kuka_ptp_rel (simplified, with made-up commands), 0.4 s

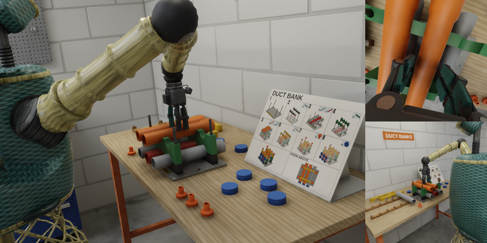R joints 139 48 44 127 112 69 74, 577 -212 160, 0 0 -100, -21 -98 0, 57. Torso joints 567. Base. Camera -203 -1313 526, 57 78 -25, 79 -61 -10

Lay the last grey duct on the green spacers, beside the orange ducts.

PTP_REL {A1 3.88, A2 -1.81, A3 3.20, A4 -0.61, A5 6.01, A6 3.25, A7 0.31}
